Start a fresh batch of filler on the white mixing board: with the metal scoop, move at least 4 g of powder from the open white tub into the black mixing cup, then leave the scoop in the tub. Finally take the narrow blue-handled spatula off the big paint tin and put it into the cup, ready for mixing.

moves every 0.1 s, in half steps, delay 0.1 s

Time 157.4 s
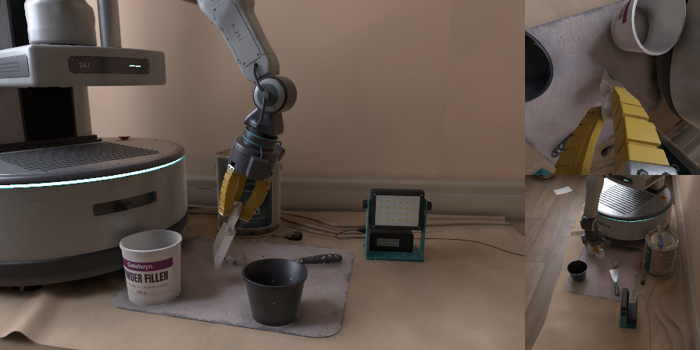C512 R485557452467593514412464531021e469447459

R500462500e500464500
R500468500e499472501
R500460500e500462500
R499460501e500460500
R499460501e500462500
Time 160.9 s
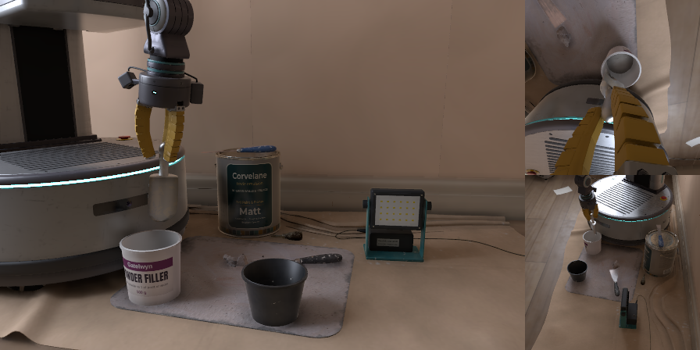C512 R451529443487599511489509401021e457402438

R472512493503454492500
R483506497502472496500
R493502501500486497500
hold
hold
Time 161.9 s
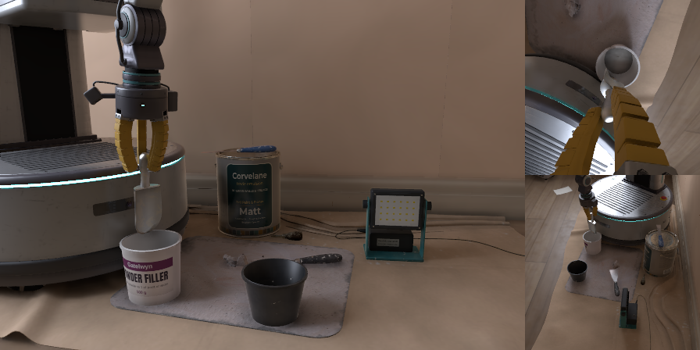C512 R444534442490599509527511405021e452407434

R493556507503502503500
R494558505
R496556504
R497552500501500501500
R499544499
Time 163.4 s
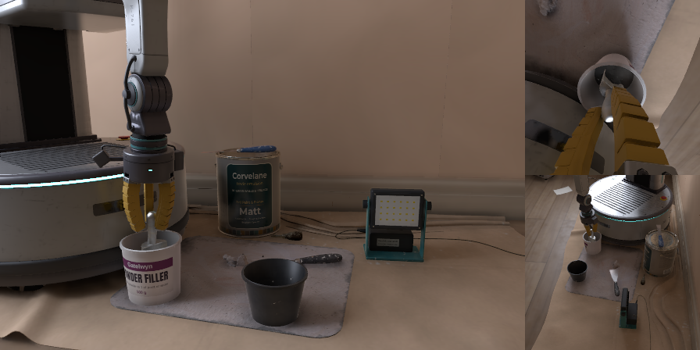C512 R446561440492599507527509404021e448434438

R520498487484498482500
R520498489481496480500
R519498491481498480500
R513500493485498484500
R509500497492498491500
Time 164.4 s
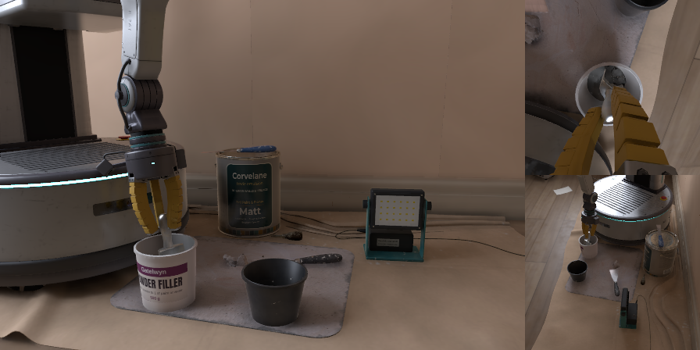C512 R453561436513598488529484406021e449434440

hold
hold
hold
hold
hold
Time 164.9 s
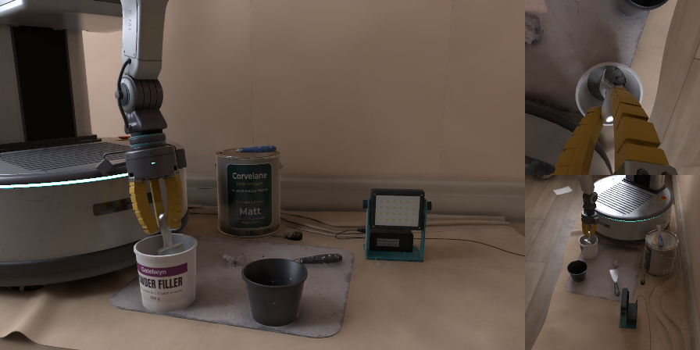C512 R453560436513598488529484405021e449434440

hold
hold
hold
hold
hold
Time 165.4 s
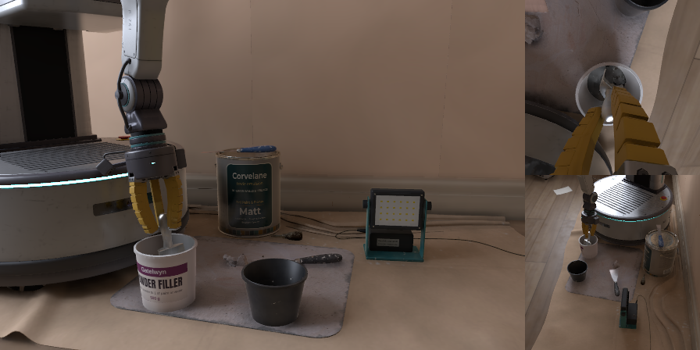C512 R453560436513598488529484405021e449434439

hold
hold
R500496500
R500492500499500499500
R499484501496500496500
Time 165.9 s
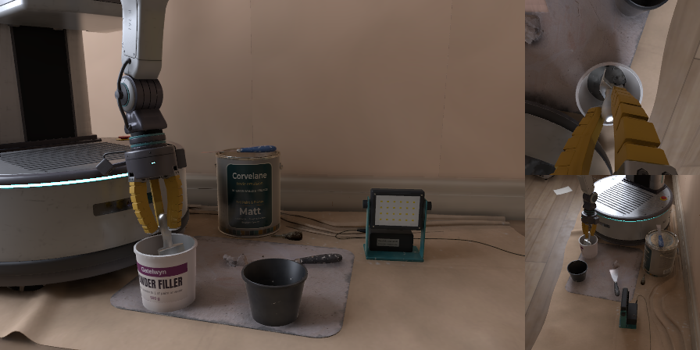C512 R453560436513598488529484405021e449434439

R497476503493500493500
R491472505492500491500
R488470508489500488500
R487468512488500487500
R487464512488500487500
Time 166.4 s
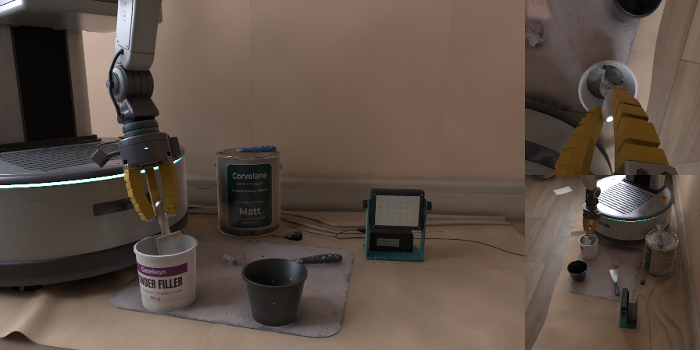C512 R451554437520596481527476407021e450431438

R487460512489500488500
R488458511492500491500
R488458511493500493500
R488458511495500494500
R490460510495500494500
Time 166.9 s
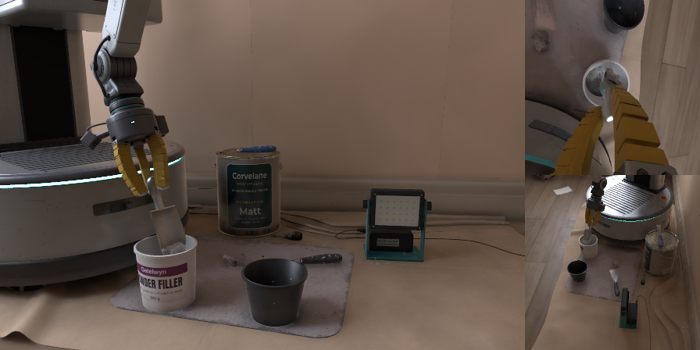C512 R448543440530591472524465410021e451427438

R490466510496500496500
R493476507497500497500
R497486503497500497500
R499494501
hold
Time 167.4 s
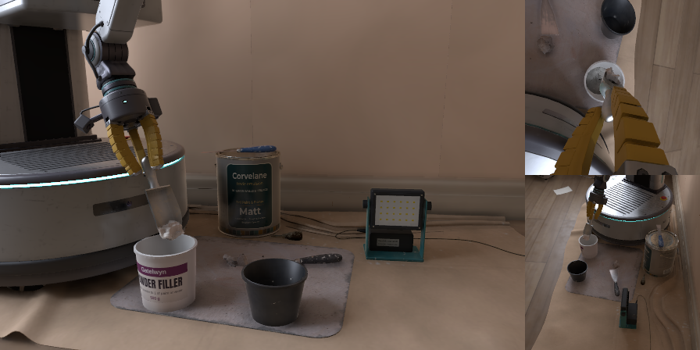C512 R446535442533589469523461411021e452424437

hold
hold
hold
R497498500499502499500
R496496501497502494500
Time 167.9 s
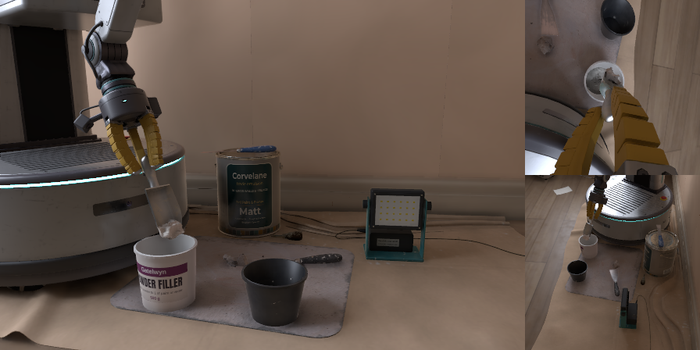C512 R446534443533589469523460411021e452424437

R494494503495502491500
R493490504492502491500
R490486507489500488500
R488484508486500485500
R488486508485500484500
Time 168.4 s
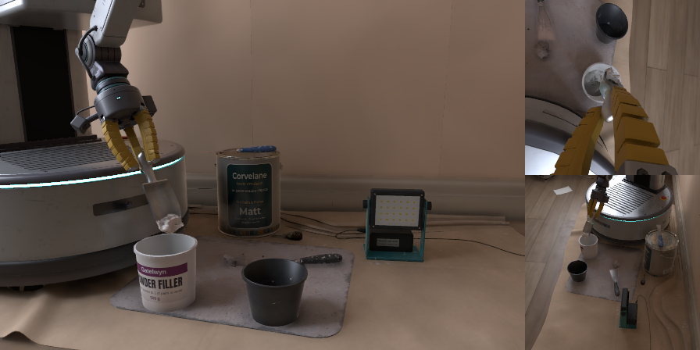C512 R444532444540584463518453413021e450429438

R493486507484500482500
R498488504485500484500
R503492500486500483500
R516496493486498485500
R527500488489496488500
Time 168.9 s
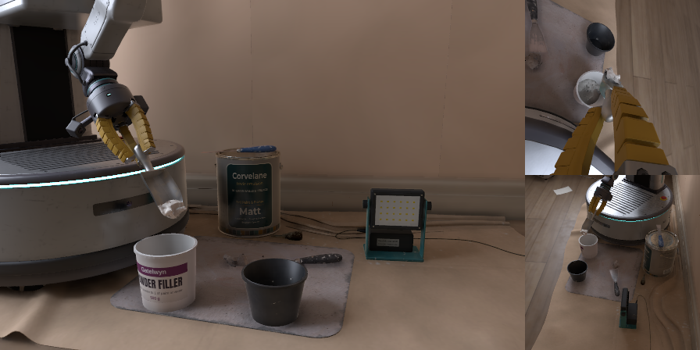C512 R443529445552571452510439421021e447440441

R540506484492494491500
R552510482495492494500
R561512481497492497500
R564516481500492497500
R563522482500492500500
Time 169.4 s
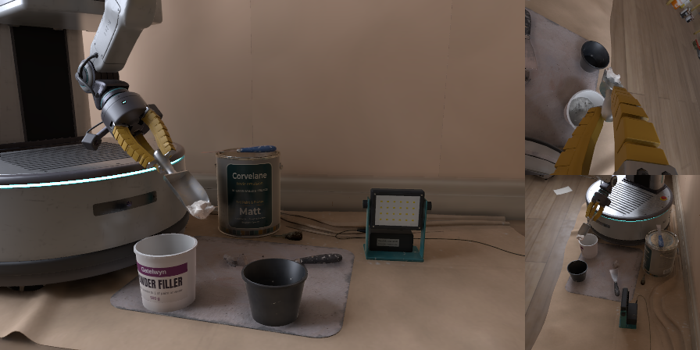C512 R455531440560563451510433426021e450440445

R560526485500492500500
R557530488500492500500
R553534489500494500500
R548536490500494500500
R543536493500494500500
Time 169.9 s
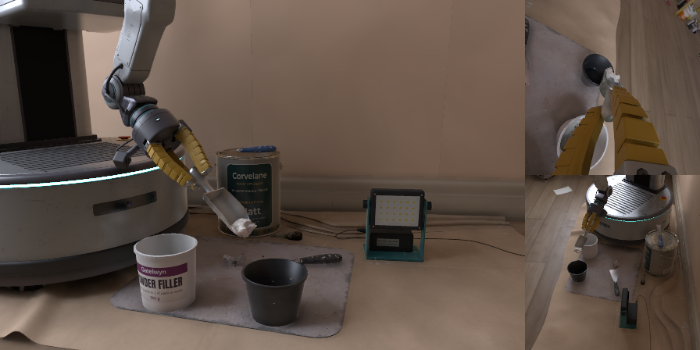C512 R471539436563563455515433427021e453439449

R536532494
R527526497500498500500
R517518498500498500500
R510510499
R506504500
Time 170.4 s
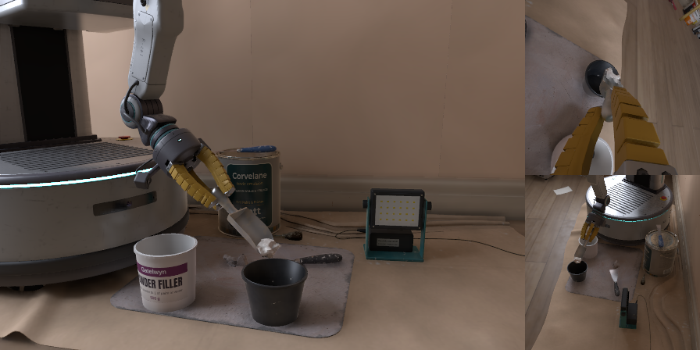C512 R480548434565563457518433428021e453444452

hold
hold
hold
R503504497507506499500
R507510496518512499500
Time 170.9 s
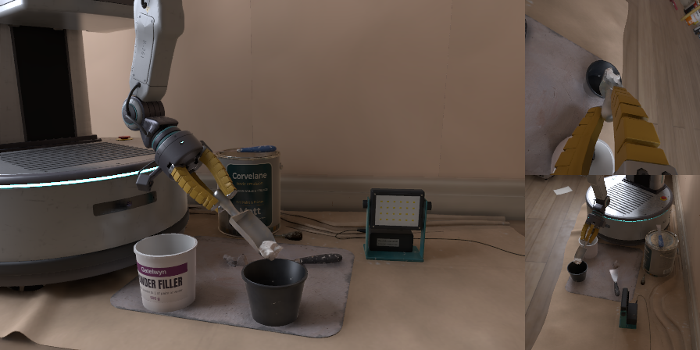C512 R481548434565563458518433428021e453445453

R511518495533524497500
R516526496544536494500
R519528496553546492500
R520522498554554490500
R517514501551558485500
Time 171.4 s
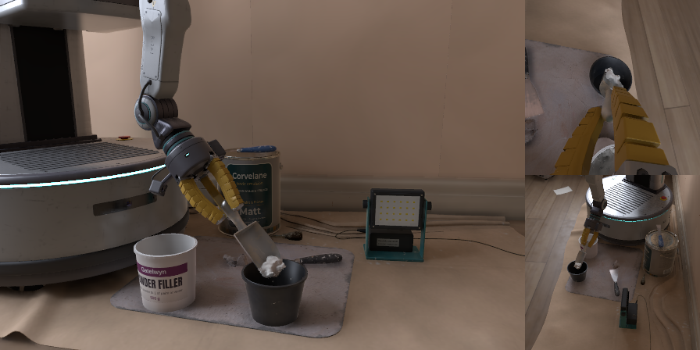C512 R485554433557574464492461408021e454443453

R513506502549562482500
R510498505546562479500
R510492505543564476500
R508492503543564473500
R508490500543564473500
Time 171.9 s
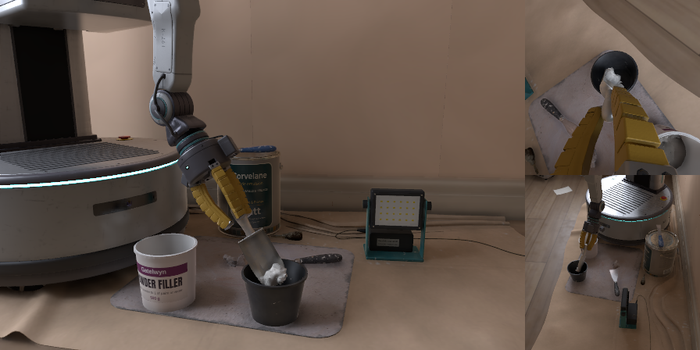C512 R488556434551580469437510423021e456440453

R507488499542564475500
R507490499542564475500
R507492499542564475500
R507494496541564473500
R506496495541564473500
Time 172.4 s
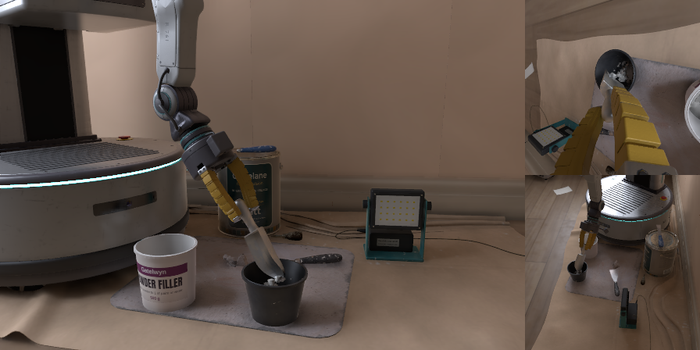C512 R490553433551580469414549484022e457438453

R506500495540562476500
R503500494533552480500
R500496494526540487500
R496480496520526498500
R495460494515514510500
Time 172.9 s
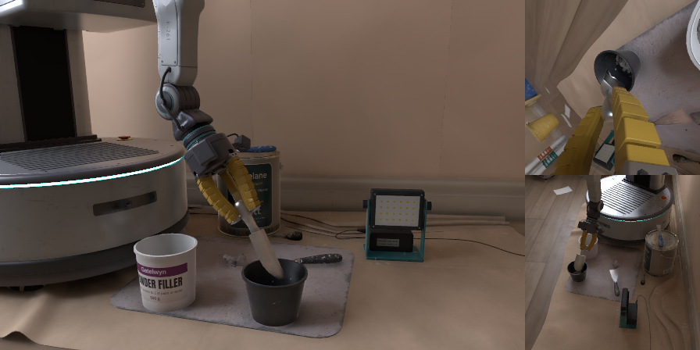C512 R491553432551580469433559544021e457437453

R493442490518506525500
R495428483520504533500
R505422476523504536500
R511428473521504535500
R509446478517502527500
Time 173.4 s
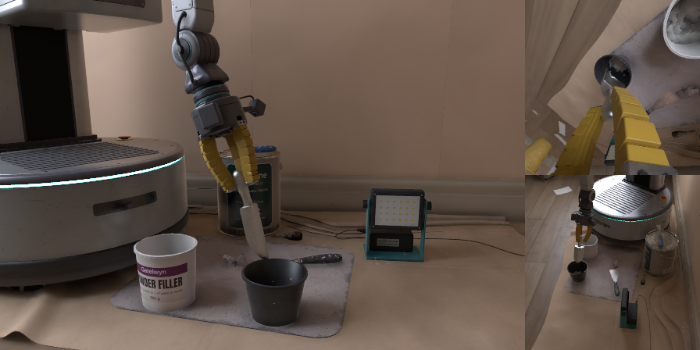C512 R491537428529594481427534559021e462414447

R508466485511500517500
R504484493504500507500
R500494497
hold
hold
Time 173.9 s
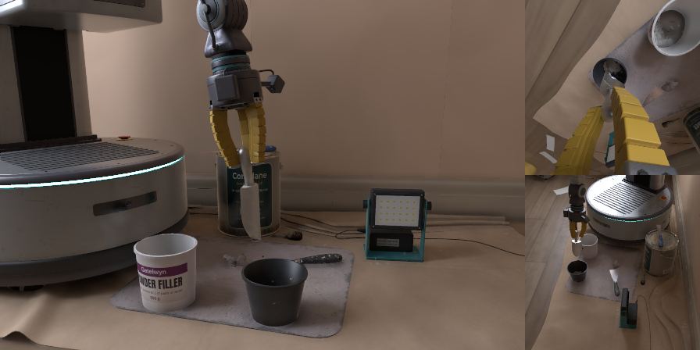C512 R493528425515598490424517562021e462407445

R493500501503504503500
R483502502505510506500
R469504502508516509500
R456506503512522513500
R446508504515530519500
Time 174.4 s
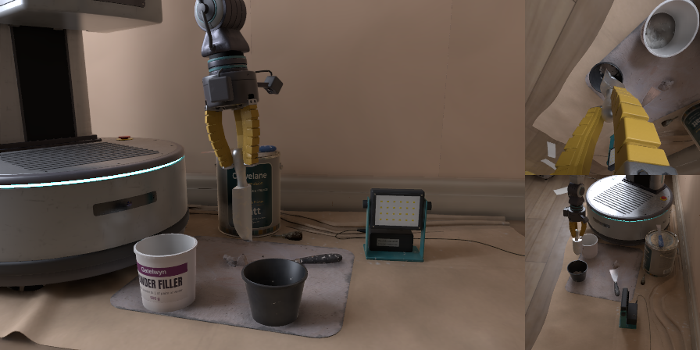C512 R489529425510599493428512568021e461407444

R439510505516534520500
R438510506515534522500
R439508505515534522500
R445506505513532520500
R452506504512528519500
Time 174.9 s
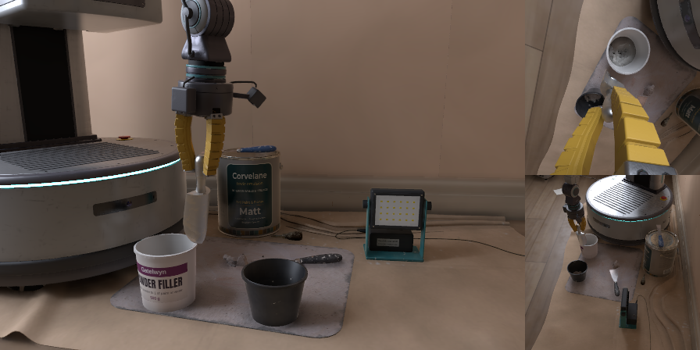C512 R473532427490599508453489587021e457411439

R466504505508520514500
R480502502505512509500
R491500503
hold
R500498500500500500500
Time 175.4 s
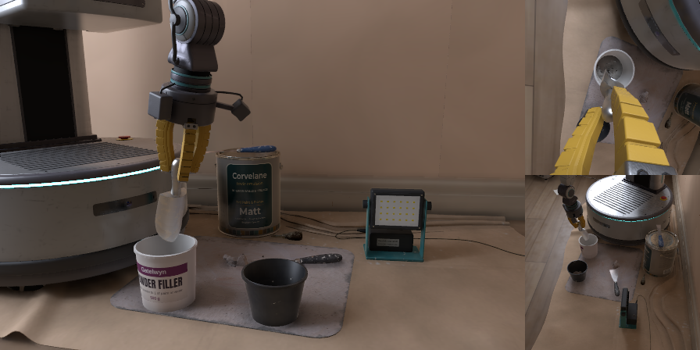C512 R464533427481597517470478593021e454414436

hold
R500502500
R499508501504498504500
R497514506511494509500
R497516506512492510500
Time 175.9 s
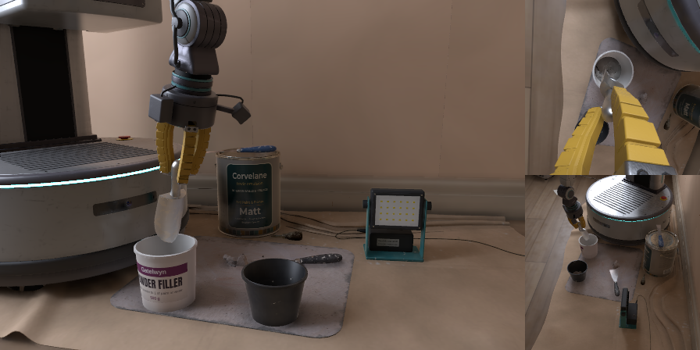C512 R464534428478596519469475592021e454416437

R496514504511492509500
R497508503
hold
R500500500500500500500
hold
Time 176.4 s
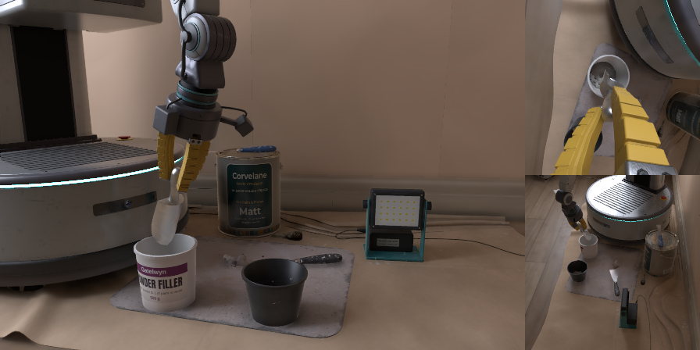C512 R463537429473593524467467588021e453424438

hold
hold
R500506500e501508499
R500522500e501522499
R500536500e500538500
R500546500e497550503
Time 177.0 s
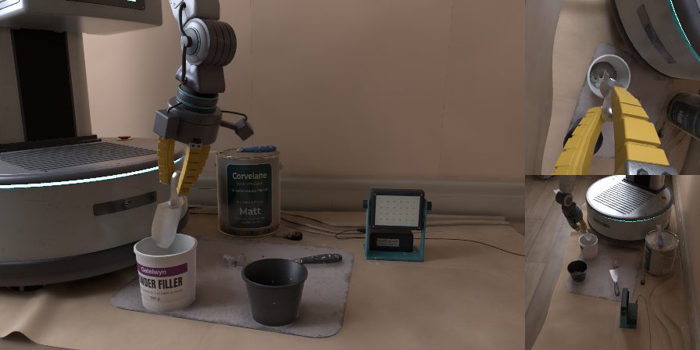C512 R463539429473593524467467588021e453427438

R500542500e499546501
R500536500e500538500
R501534499e500536500
R500536500e500538500
R499534501e501534499
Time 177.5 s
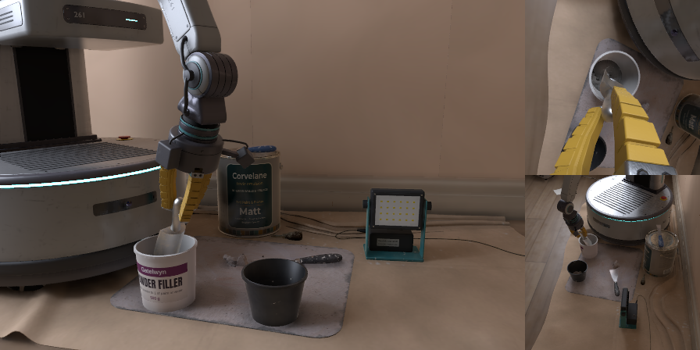C512 R463551429473593524467467588021e452439439

R500534500e501534499
R500536500e500538500
R500532500e500534500
R500522500e503520497
Re504506496
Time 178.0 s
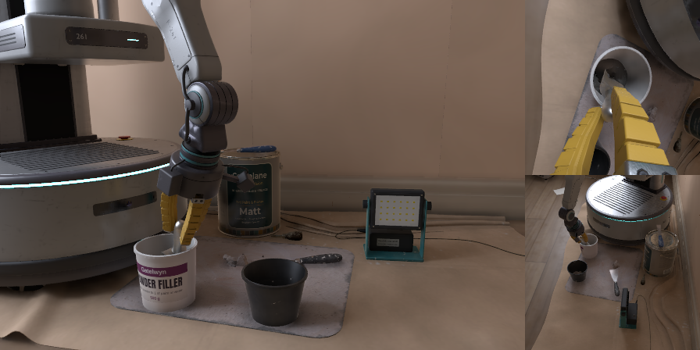C512 R463561429472593524467467588021e452449439

hold
hold
hold
hold
hold
